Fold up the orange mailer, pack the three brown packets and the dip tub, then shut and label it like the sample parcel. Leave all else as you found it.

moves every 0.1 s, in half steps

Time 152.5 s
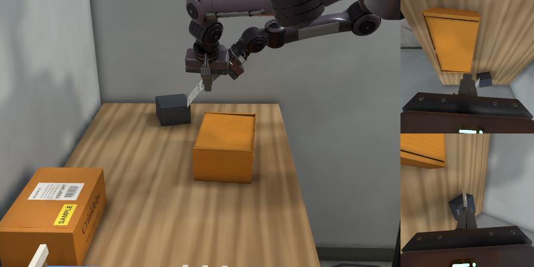C525 R501635646427568507432427494000e631584651 L502616580502588547401495512000e546539489

R556466389511522493500e508506483 L502498498
R554466388508514503500e497502495
R550464390502510514500e488504496
R548462392498506526500e494508485
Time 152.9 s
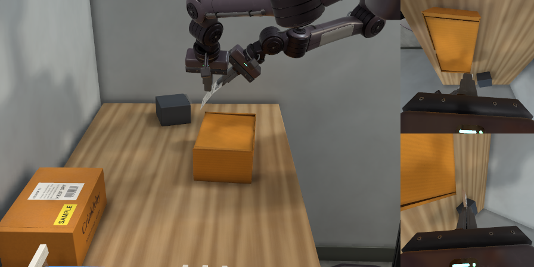C525 R512628621428566519432426499000e632585649 L502616580502588547401495512000e546539489

R548460392493500535500e506512469
R548458388490496541500e521512463
R546456387485494546500e526512459
R531466422489496535500e516508470
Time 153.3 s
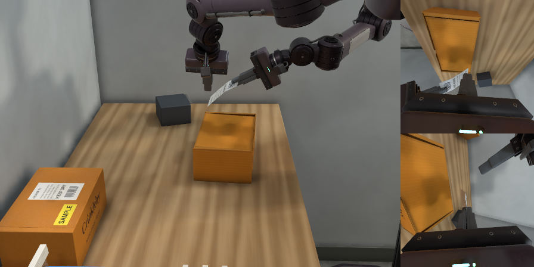C525 R522618596411543513457410504000e636587642 L502616580502588547401495512000e546539489

R512486469496498516500
R501498496
hold
R502500502
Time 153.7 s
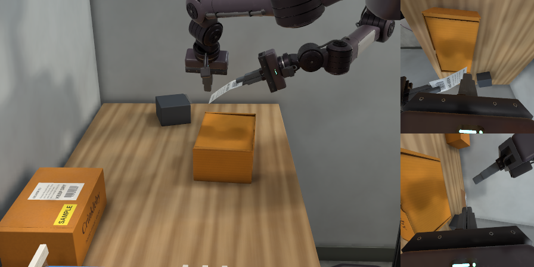C525 R524617592408537512463407505000e637587640 L502616580502588547401495512000e546539489

hold
hold
R504500501 L506496499
hold
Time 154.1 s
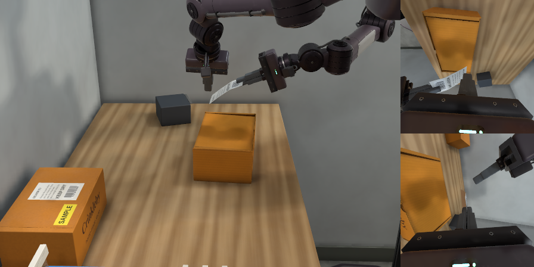C525 R524617592408537511463407505000e637587640 L503616580502588547401495512000e546539489

R502500500
hold
hold
R496538499 L503530510
R490574501 L505560521500502502500
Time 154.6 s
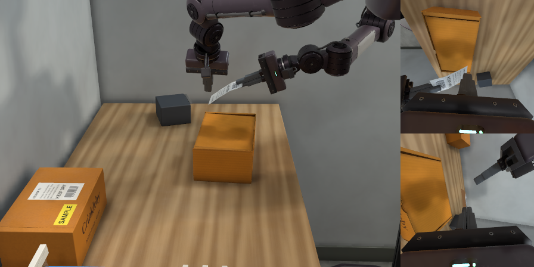C525 R524620592408537512463407505000e637587640 L503619581502588547401495512000e546540490

R488582502 L505566523
R492576501e482506485 L503556525
R512580500e490504484 L504558541
R531584496e501504478 L508568558
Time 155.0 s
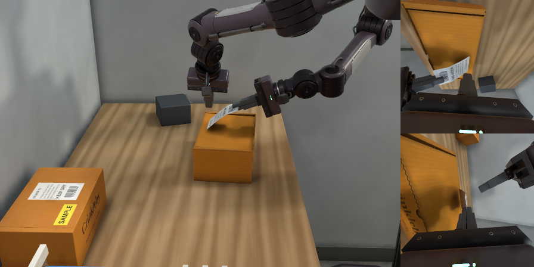C525 R522639593408537512463407505000e635589636 L503633587502588547401495513000e547546500

R531572496e501504478 L508576558
R520548499 L508582544
R508524499 L505564523
L501540504
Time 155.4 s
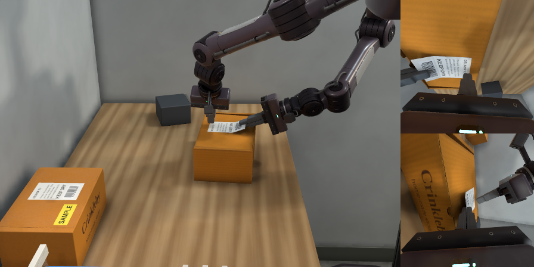C525 R527651592408537511463407505000e635589632 L505650598502588547401495513000e550553518

L501518496
R502496498500500500513
R502494498
R502492498
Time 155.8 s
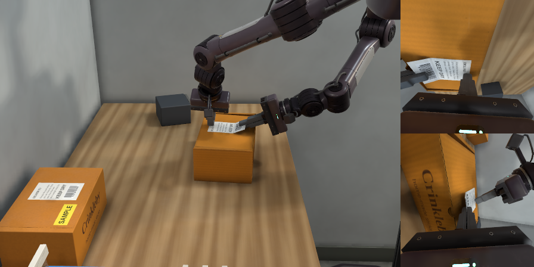C525 R527651592408537511463407505000e635589632 L504651598502588548401495513000e551553519

R502490498
R508496497
R529498496
R553496493
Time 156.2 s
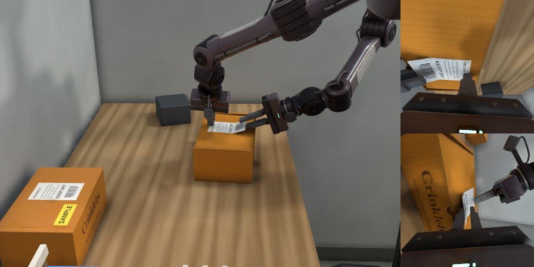C525 R529650592408537511463407505013e637589633 L504651598502588548401495513000e551553519

R566498493
R566508493
R541534496e509500491
R521558497e491506481 L505510495
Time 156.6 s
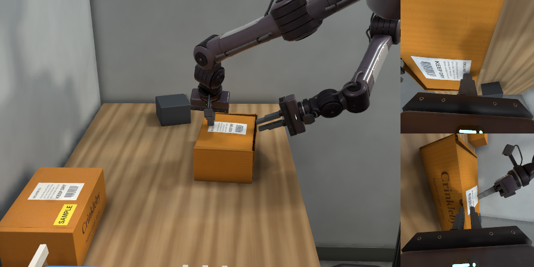C525 R541653590408537511463407505013e643588632 L504651598502588548401495513000e551553519

R490538501 L523510493
R480516501 L544510490
R486504502 L560512488
L566512491
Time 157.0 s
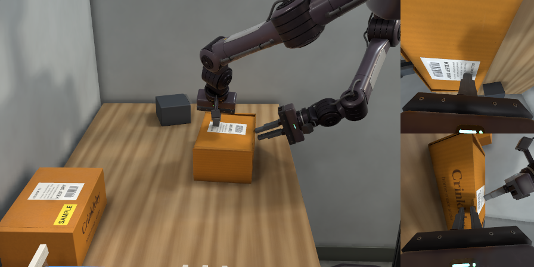C525 R539658590408537511464407505013e640589630 L510651596499588548401493512000e551556511

R492500501500500498500 L570510492
R494500501 L568510491e507510467
L566510493
L562510493
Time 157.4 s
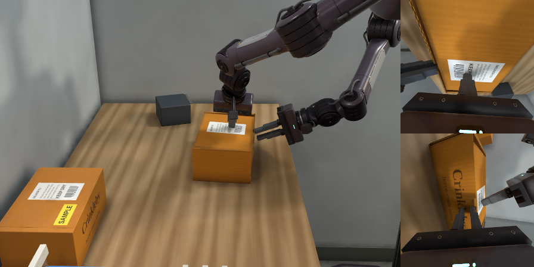C525 R539658590408537511463407505013e640589630 L522652595500588548401493513000e553558502

L541510494
L525504495
L513482494
R502494502500500500540 L508454487498500498540
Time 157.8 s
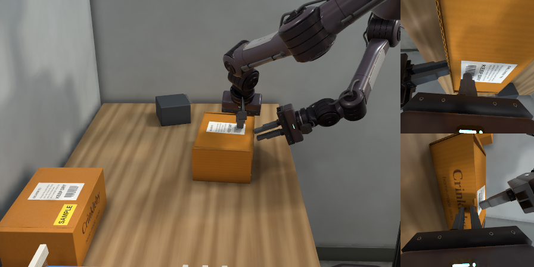C525 R538658590408537511463407505013e640589630 L527651594501588547401494513000e553559498

R533474511500500500540 L498424469500500498540
R564450521500500500540 L501412450500500498540
R563432539500500500540 L505412436500500500540e496456427
R545424557500500500531 L508416428500500500540
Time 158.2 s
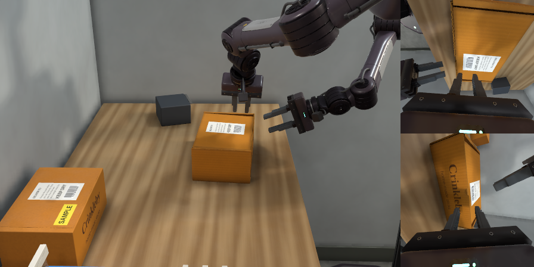C525 R548648596408538512463407505043e649585640 L526633584501588547401494513031e552551484

R532428561e523460580 L506426432500500500529
R525438554e515462569 L502438440
R514462530 L501464464
L502488488
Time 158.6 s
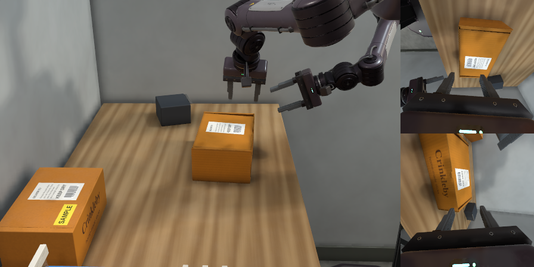C525 R554636606408538511462408505060e653577654 L527620572501588547401494512060e554544472

R502498502
hold
L502498500
hold
R502500498
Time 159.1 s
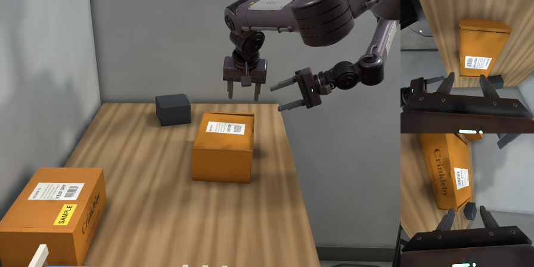C525 R554636606408538511463407505060e653577654 L527620572501588547401494513060e554544472

hold
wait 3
L500500500
R500500502
L500500500
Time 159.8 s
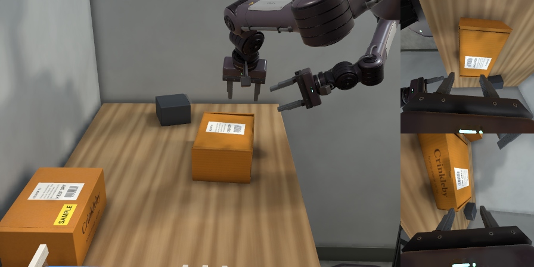C525 R553636606408538511463407505060e653577654 L527620572501588547401494513060e554544472

hold
hold
hold
R502498498
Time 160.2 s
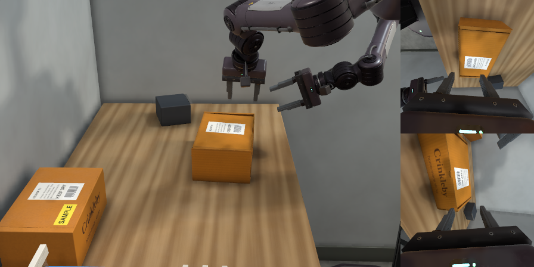C525 R553636606408538511463407505060e653577654 L526620572501588547401494513060e554544472

hold
hold
hold
hold
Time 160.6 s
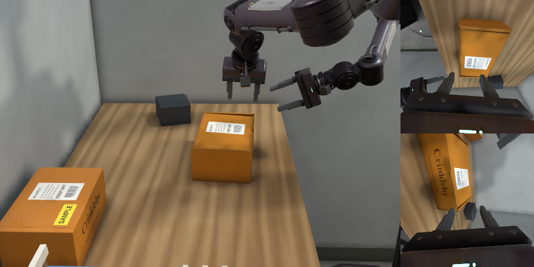C525 R553636606408538511463407505060e653577654 L526620572501588547401494513060e554544472

done
